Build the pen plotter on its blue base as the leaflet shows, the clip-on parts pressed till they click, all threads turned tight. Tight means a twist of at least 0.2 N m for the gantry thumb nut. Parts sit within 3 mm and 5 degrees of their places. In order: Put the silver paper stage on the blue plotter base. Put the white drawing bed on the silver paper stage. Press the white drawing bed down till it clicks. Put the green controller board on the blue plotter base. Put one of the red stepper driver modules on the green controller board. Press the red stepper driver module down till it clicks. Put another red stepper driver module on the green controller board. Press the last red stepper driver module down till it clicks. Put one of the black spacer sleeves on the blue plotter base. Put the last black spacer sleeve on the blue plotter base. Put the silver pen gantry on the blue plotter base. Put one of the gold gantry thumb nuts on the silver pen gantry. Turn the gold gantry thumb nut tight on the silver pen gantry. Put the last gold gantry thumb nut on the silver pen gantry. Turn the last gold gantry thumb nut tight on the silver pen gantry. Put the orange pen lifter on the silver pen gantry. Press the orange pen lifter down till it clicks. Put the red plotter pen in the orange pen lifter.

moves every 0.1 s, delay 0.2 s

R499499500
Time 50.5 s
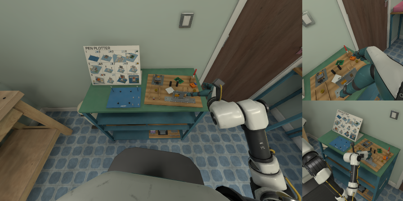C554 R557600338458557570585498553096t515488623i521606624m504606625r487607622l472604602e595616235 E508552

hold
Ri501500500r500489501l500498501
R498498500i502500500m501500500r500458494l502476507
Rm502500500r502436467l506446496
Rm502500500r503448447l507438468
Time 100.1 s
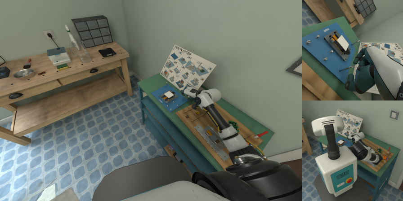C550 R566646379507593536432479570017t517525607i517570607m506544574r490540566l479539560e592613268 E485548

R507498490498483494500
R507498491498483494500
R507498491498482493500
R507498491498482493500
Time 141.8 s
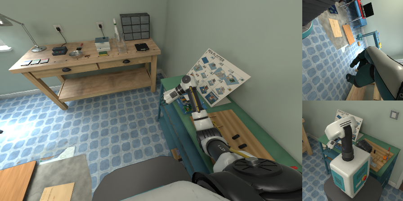C550 R524644363469590531421494438010t515529624i516564626m506544574r490540566l479539560e563618290 E485548

B501499437
B500498430
B500498427
B501499429
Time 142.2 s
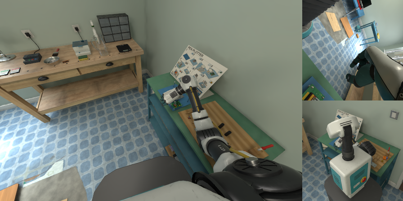C550 R524644363469590531421494438010t515529624i516564626m506544574r490540566l479539560e562618291 E485548

B501499432
B500499439
B500499449
B500499462
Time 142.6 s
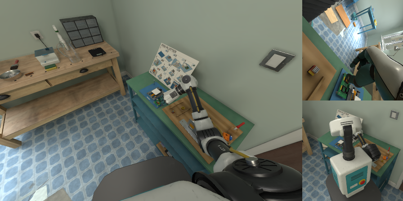C550 R524644364469590531421494438010t515529624i516564626m506544574r490540566l479539560e562618291 E485548

B500499475
R499499499 B500500489
hold
hold
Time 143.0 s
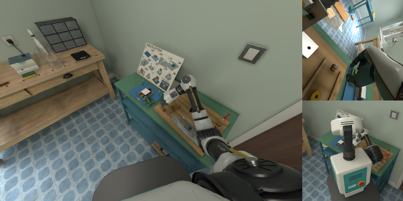C550 R524644364468589532421494438010t515529624i516564626m506544574r490540566l479539560e563618290 E485548

hold
hold
hold
R500506494500500499500
R500515490499500499500
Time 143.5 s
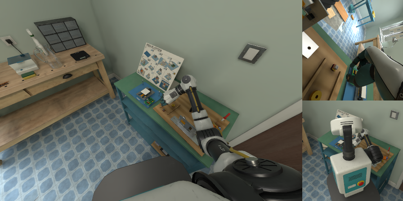C550 R524645363469590531421494438010t515529624i516564626m506544574r490540566l479539560e564618290 E485548

R500521490499500499500
R500522494
R499519496
R499513498
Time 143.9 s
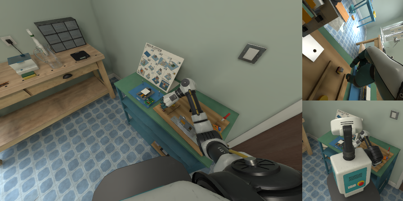C550 R524650361470590530421494438010t515529624i516564626m506544574r490540566l479539560e564620287 E485548

R500506499
hold
hold
hold
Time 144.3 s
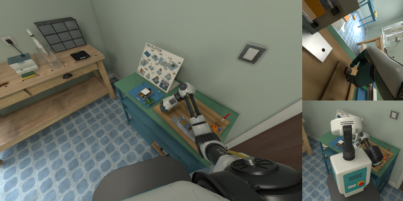C550 R524657360470590530421494438010t515529624i516564626m506544574r490540566l479539560e562621285 E485548

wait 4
R499497499t500505500i500494500
hold
Rt500505500i500494500
Rt500501500i500498499
R500499499t501504499i501494498m500500499r500500499l500501499
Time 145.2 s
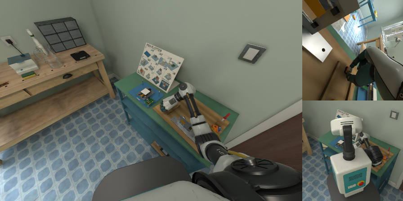C550 R524657360470590530421494438005t515532624i515560626m506544574r490540566l479539560e562621285 E485548

Rt501507498i502492497m500500497r500500497l500500497
Rl501500497
Rt501507498i501492498m500500497r500500497l501500497
Rt501507498m500500497r500500497l501501497
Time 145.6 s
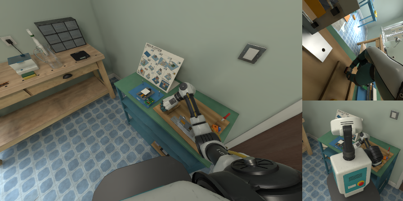C550 R524657360470590531421494438003t515533624i516558625m506544573r490540565l479539559e562621285 E485548

Rm500500497
Ri501492497m500500497r500500497l500500498
R500496499500501500500m500500497r500500497l500500498
R500490499500503499500
